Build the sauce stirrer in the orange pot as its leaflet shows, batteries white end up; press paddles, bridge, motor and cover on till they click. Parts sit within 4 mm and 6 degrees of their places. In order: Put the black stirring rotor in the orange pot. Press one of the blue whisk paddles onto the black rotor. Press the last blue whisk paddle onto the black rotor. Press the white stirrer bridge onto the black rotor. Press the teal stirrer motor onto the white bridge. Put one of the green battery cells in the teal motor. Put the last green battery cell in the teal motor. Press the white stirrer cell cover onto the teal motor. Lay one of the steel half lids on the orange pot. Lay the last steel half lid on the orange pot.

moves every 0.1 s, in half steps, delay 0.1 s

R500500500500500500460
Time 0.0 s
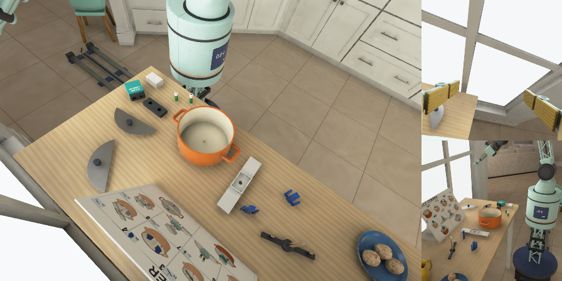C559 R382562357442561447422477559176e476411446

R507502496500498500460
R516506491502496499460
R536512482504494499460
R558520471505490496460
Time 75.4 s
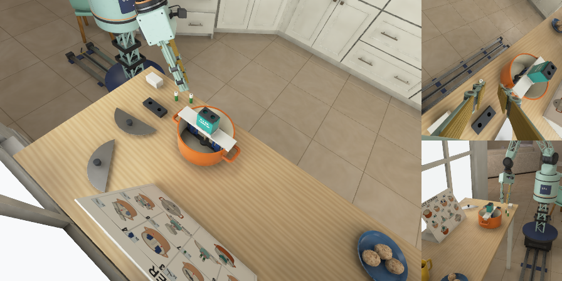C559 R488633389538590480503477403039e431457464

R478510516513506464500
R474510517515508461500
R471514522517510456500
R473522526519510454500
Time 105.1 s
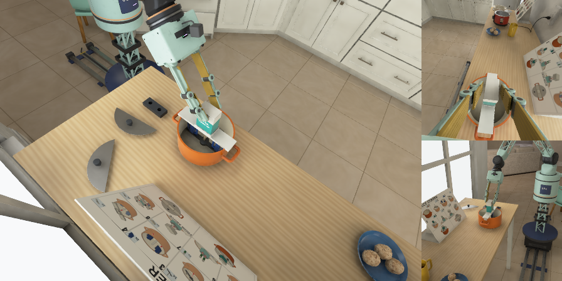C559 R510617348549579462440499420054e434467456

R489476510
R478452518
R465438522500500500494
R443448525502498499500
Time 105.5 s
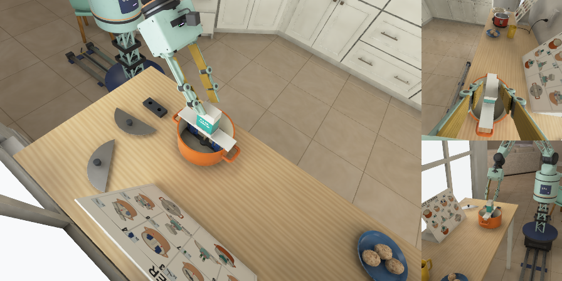C559 R507610350549578462439499420054e432463459

R424468525501494497500
R407500524501488497500
R396518524501486497500
R394534518501484496500
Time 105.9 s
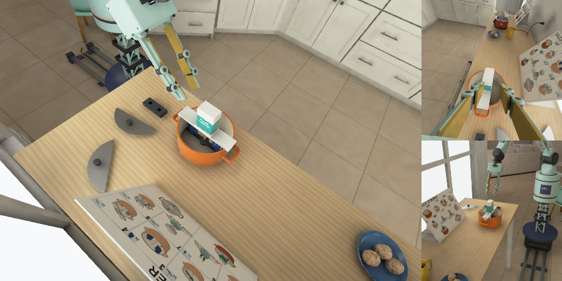C559 R490605356552577463443499418048e421454463

R396542515501482496500
R396546515501482496500
R397548515501484496500
R397550515501484496500
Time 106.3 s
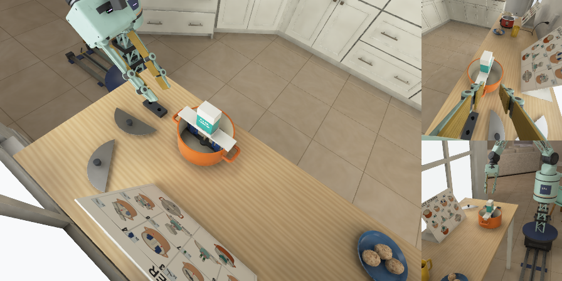C559 R469613359558575468453499412048e407455457

R399552514501484496500
R399552514501482496500
R401556513501482497500
R403558511501484497500
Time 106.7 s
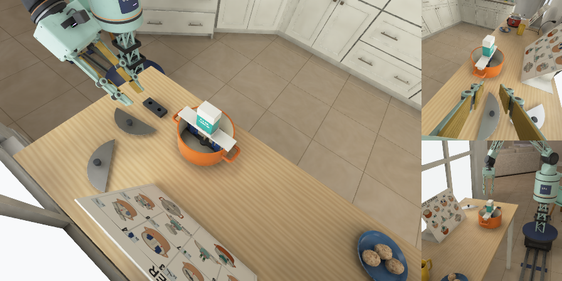C559 R448623361564573475464500407048e391462449

R409562511499484496500
R420566507499486496500
R436568504499490498500
R468566500502494499500
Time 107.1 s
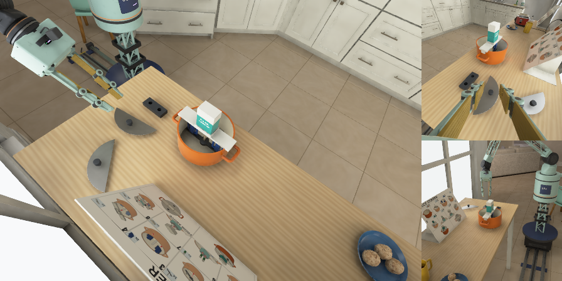C559 R429637363568571481474500403048e376473440

R499556496
R517540494501500502500
R516522497
R508508498
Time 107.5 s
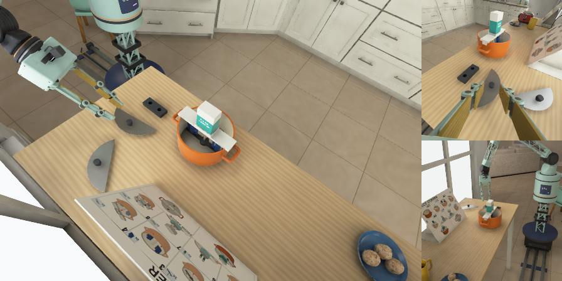C559 R429648363569570483476501403048e373484433

R504502499
hold
hold
hold
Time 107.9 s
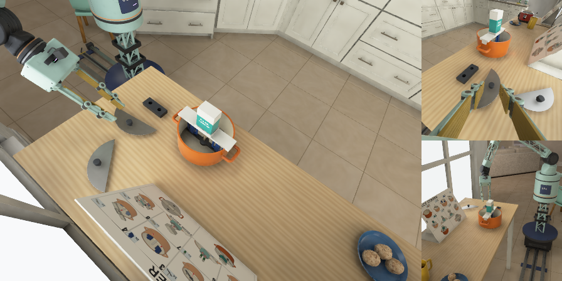C559 R429648362569571483476500403048e374484433

R508508498
R515518495
R529530493500498500500
R537536490
R537536492
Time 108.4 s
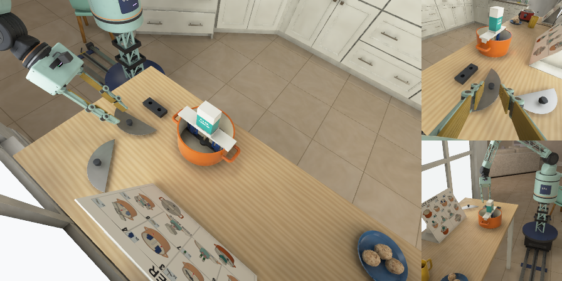C559 R432651361569571483476500403048e376487431

R531532492
R519518494
R512512498
R506506500
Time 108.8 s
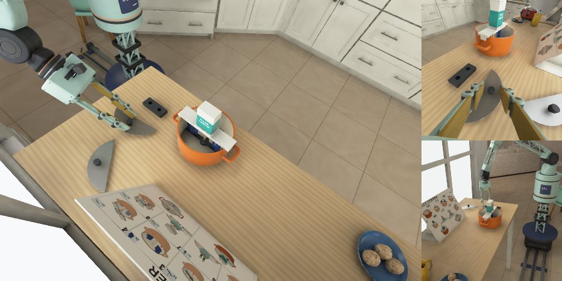C559 R439658360569571484477501403048e381493427

hold
hold
R500500500498500501460
R500500500500500500460
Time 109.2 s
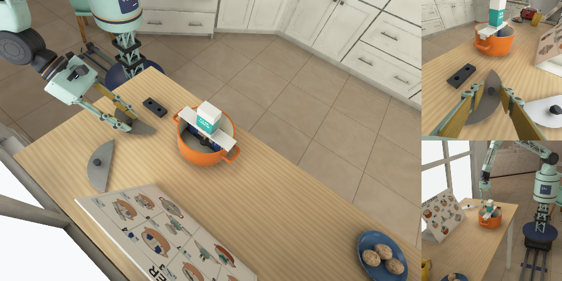C559 R440658360569571483476500403048e381493427

R500500500500500500460
hold
R500500500500500500462
hold
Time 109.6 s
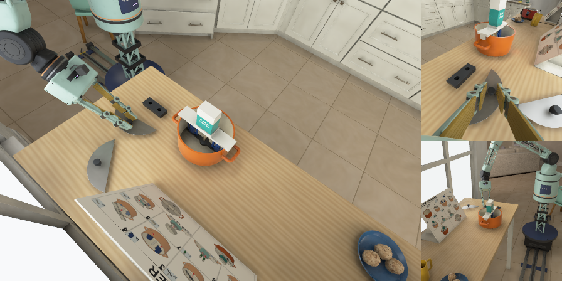C559 R440658360569571483476500403024e381493427

hold
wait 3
R500486500
R502468499
R510440497
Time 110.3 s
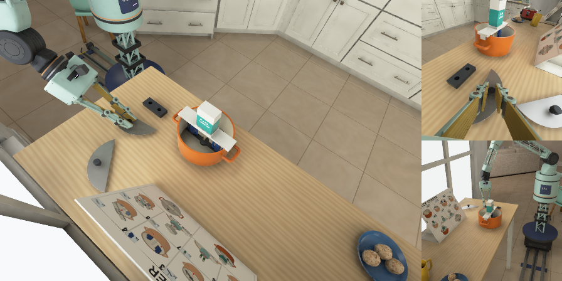C559 R440657360569570483476500403020e381491428

R520420491500502500500
R541408482500504500500
R559410474500504500500
R575422467500506500500
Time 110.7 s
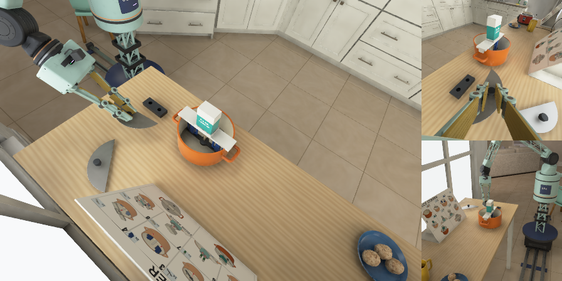C559 R444642358569570481474500403020e385481434

R585430464500508500500
R593438461497508499500
R594444461497508499500
R598452457497508497500
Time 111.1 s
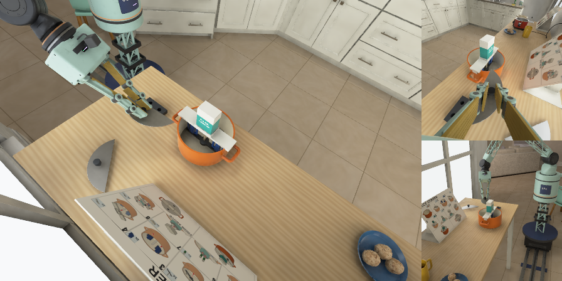C559 R462627351567572479470500405020e396474440

R599458457497508497500
R603466456497508497500
R603476456497508499500
R594496459497508499500
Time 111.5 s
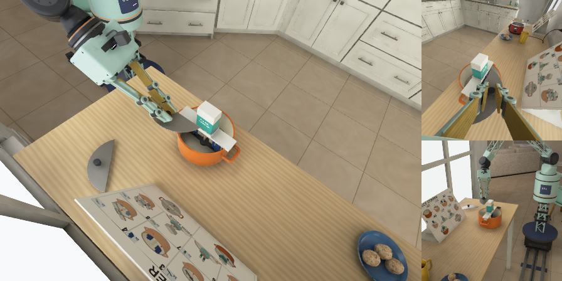C559 R483618342566571477466501406020e409473442

R581518465497508497500
R553540476
R528554489
R509548495
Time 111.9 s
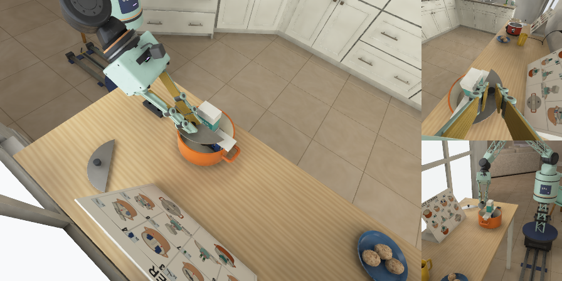C559 R500621335565572474462501407020e420480440

R499532498
R496516501
hold
hold
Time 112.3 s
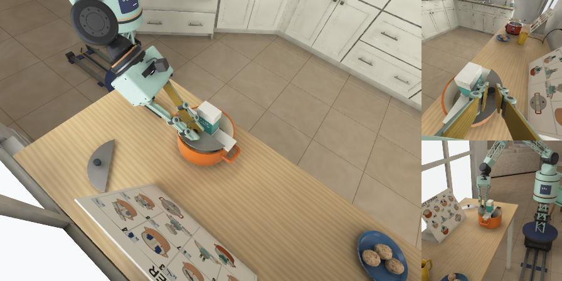C559 R501628334566570473462500408020e421485438

hold
hold
hold
R499508498498500501500
R501518497
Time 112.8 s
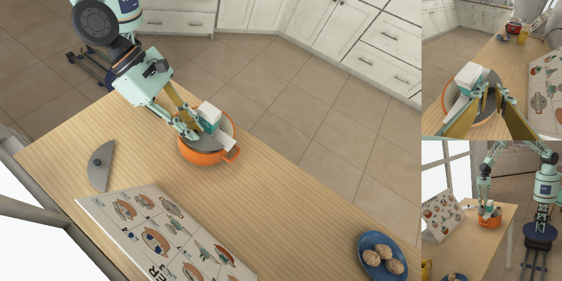C559 R501628334565571473462500408020e421485438

R501524497498500501500
R500522500
R498518501
R500516500
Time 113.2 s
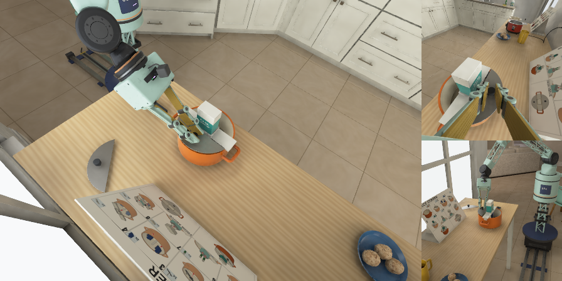C559 R501632334565571472462499407020e422488436

R500512500
R500508500
hold
R500502500
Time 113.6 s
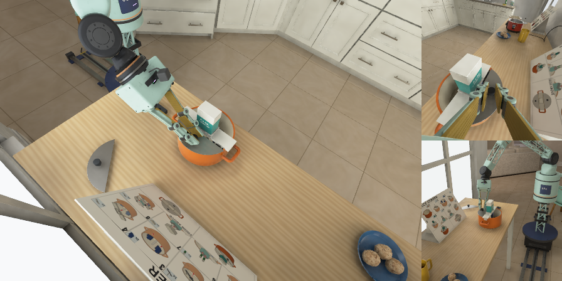C559 R501635334565571472462499408020e422490435

hold
hold
R500502500500500500513
hold
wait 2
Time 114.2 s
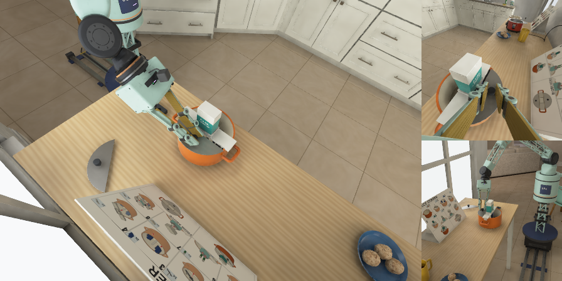C559 R501635334565571472462499408029e422490435

hold
hold
R492488502
R485474507
R468454513
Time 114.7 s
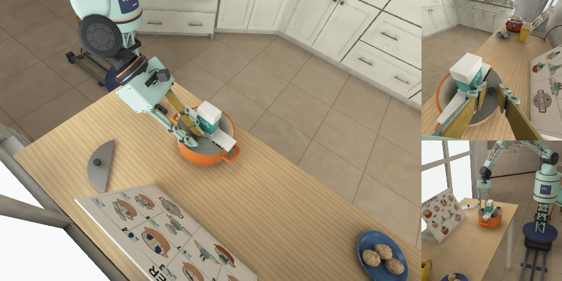C559 R501635334565571472462499408033e422489435

R454442515500498500515
R432444510500496500500
R412460502503492501500
R398482489504486501500
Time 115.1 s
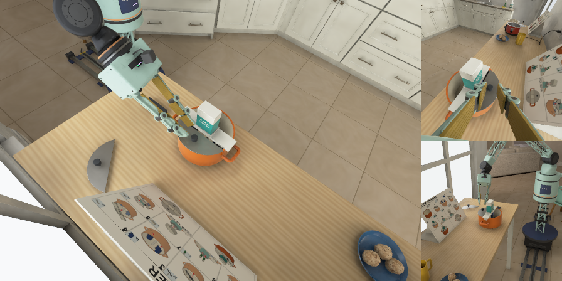C559 R491624336565570471462497407034e415480440

R391500481504482499500
R389512477502480499500
R389518475502480499500
R391518475502480499500
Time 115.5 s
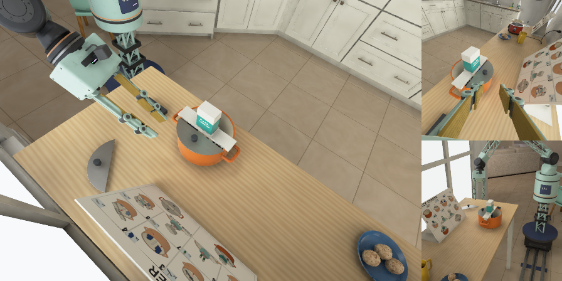C559 R469622333568571479472498404048e400481436

R391522475502482499500
R394524474502482499500
R394526474502482499500
R394528472500482500500
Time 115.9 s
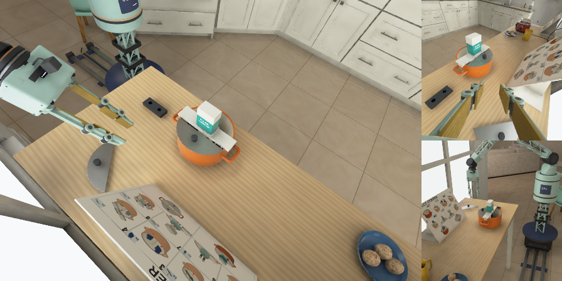C559 R446626328570571489486499401048e384492428

R396530471500482500500
R398534472499484498500
R400540472499484498500
R413544474499486498500
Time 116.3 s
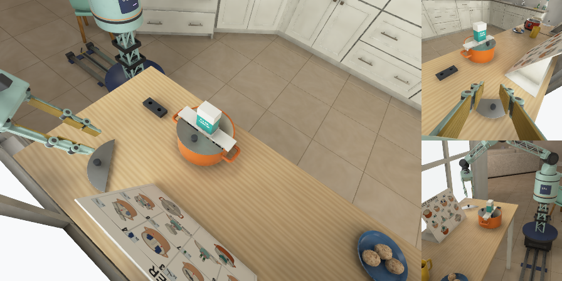C559 R424632322570571499499500400048e371508421

R431548476500490500500
R470552485
R499550490497498499500
R515540495
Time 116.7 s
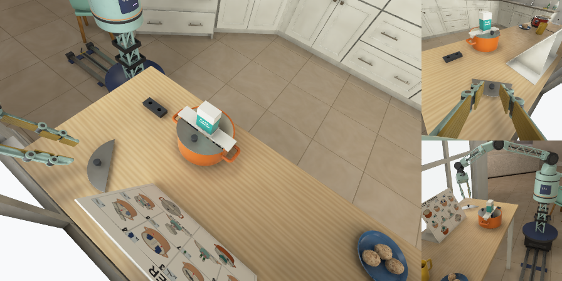C559 R409642317570571506508500400048e362526416

R516524497
R511508501
hold
R502500499
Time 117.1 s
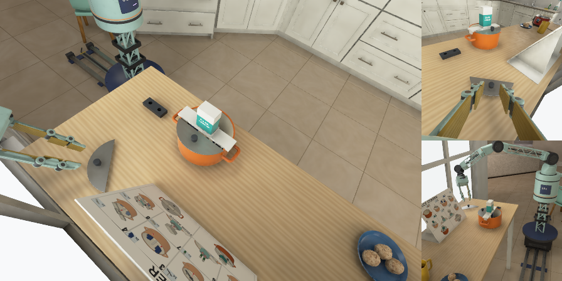C559 R412648317571570506508499400048e363531414

hold
hold
hold
hold
R507508502
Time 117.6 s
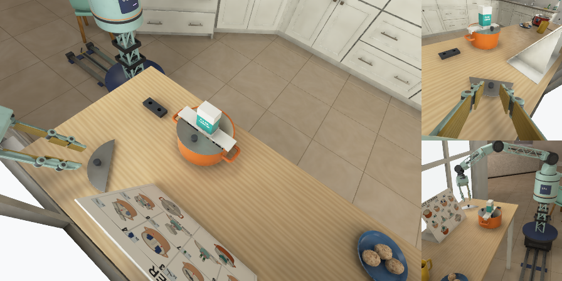C559 R412648317571571505508499400048e363530415

R518518503502500499500
R530530503
R539538504
R539536504
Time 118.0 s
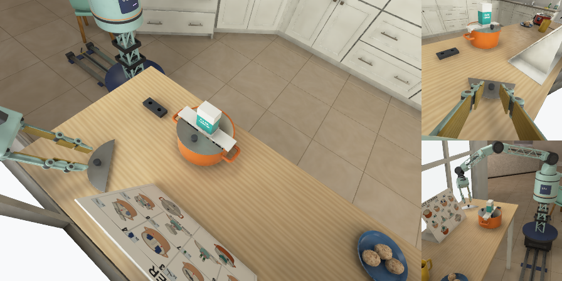C559 R416652317571570506508500400048e365533414

R532530502
R520520502
R511512501
R504506501
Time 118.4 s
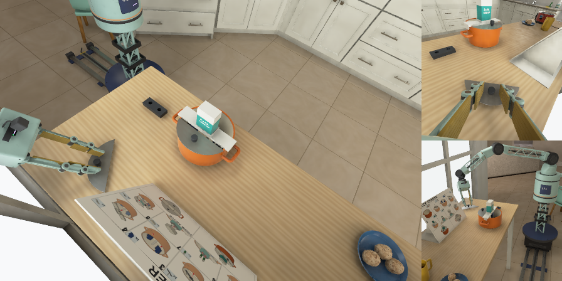C559 R422658318571570506508500400048e369536413

hold
hold
R500498500501500502460
R502500499501500502460
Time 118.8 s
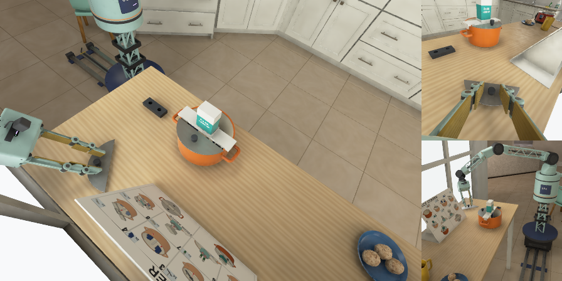C559 R422658318571571506508500400048e370536413

R502500499500500500460
hold
R498500501500500500463
hold
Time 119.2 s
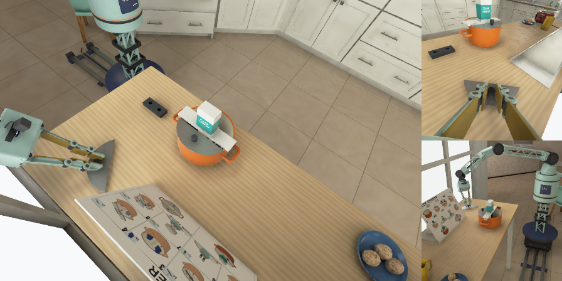C559 R423658318571571506508500400021e370536413

hold
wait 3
R500486500
R503468501
R508438504
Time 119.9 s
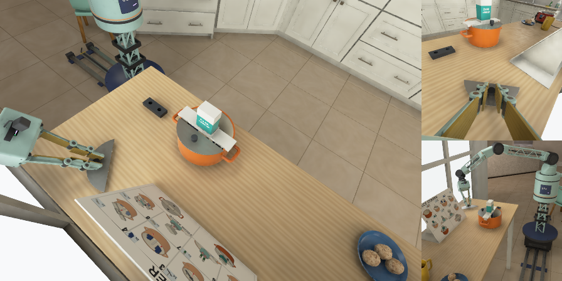C559 R423657318571571506508500400020e370536413

R518416511498498501500
R540402525498494501500
R565404538500490500500
R583418548499484504500
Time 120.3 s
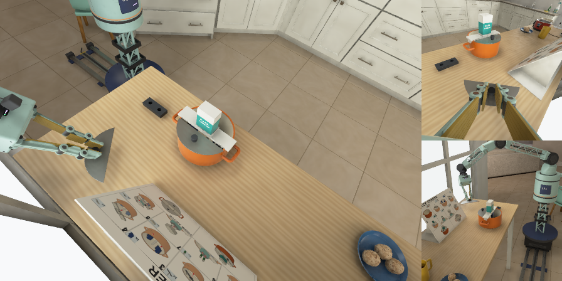C559 R431637322571570505510498400020e375515418

R590430557496476508500
R587446553487462511500
R576460546478450516500
R563472538475444519500
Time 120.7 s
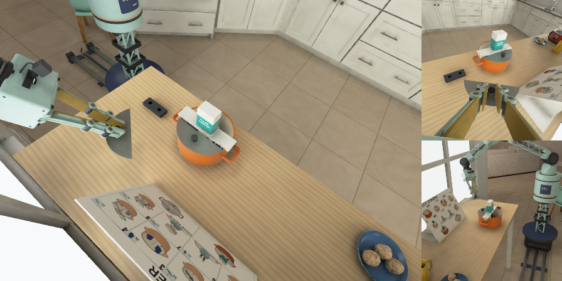C559 R446626332565575512529491405020e385503423

R553478533473444519500
R545480527473444519500
R545482527473444519500
R544482525473444519500
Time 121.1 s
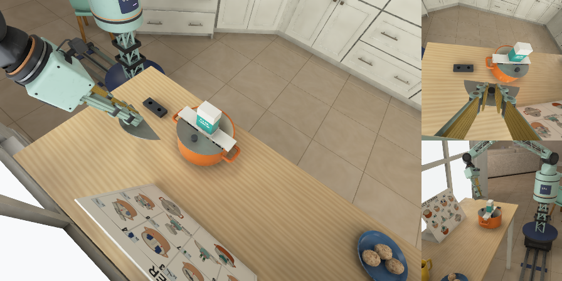C559 R457621339548586518565479427020e400496427

R544482525475444519500
R544484525477444520500
R544486525477442520500
R547484527479440520500
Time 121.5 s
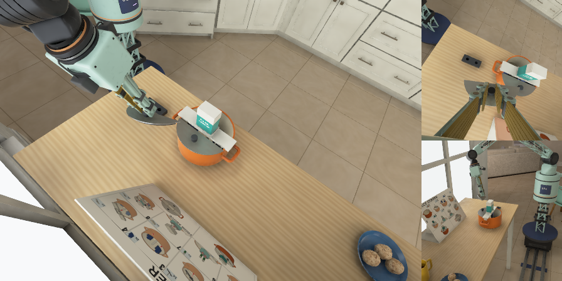C559 R466617345529594517591479464020e414489433

R547484527481442519500
R546486525483442520500
R544484525483440520500
R546484525485440520500
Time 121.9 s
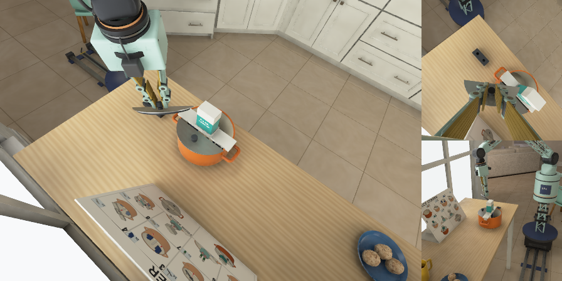C559 R476614350510599512599489509020e428484441

R546486525485440520500
R545486523488440521500
R546486525489440523500
R548488524490442522500
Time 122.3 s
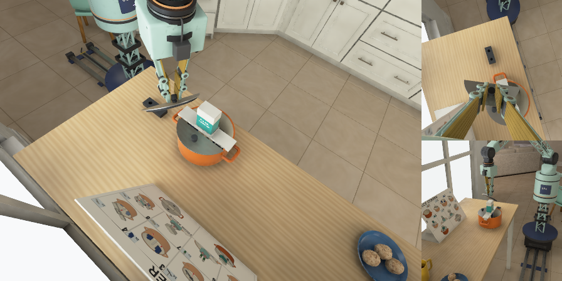C559 R485611356493600503586504551020e440480449

R548488524490442522500
R547488522493440523500
R547488522493440523500
R549490522494442525500
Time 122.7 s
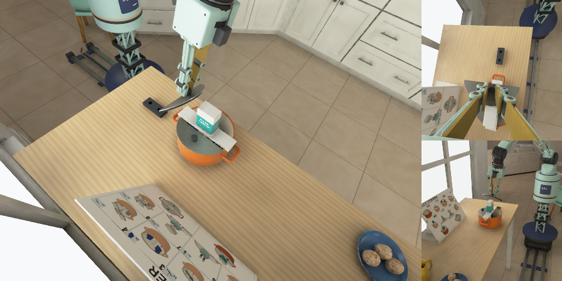C559 R495608361479597491554519582020e453478457

R549488520494442525500
R549488520496442527500
R549490520499442528500
R552494517497444528500
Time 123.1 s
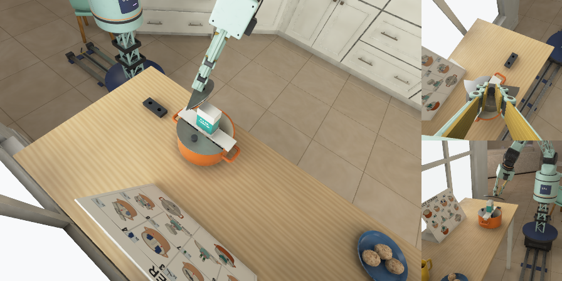C559 R505606365468592477510528596020e464476466

R552494517497444528500
R552498512497444530500
R553502508499444530500
R552514498500446532500
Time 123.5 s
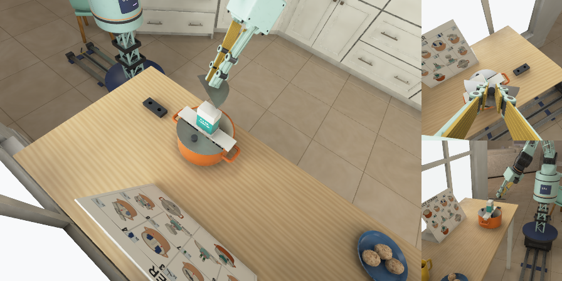C559 R516605368462584461465526590020e474477474

R542528488499448534500
R527554474501450535500
R512572465501454535500
R500582468503468528500
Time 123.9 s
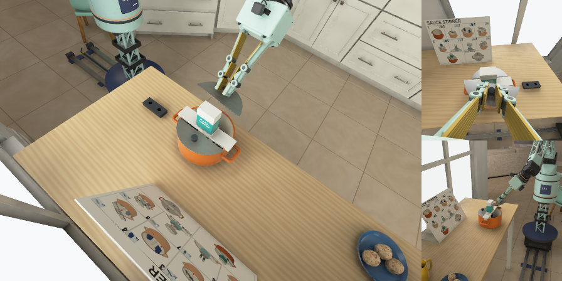C559 R524613364459575448430510570020e484485477

R496578480502480518500
R495558491
R495534497
R496516501
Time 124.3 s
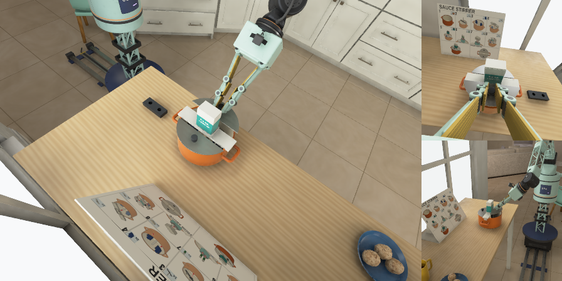C559 R523627361457570444421500561020e489498473

R498508501
hold
hold
hold
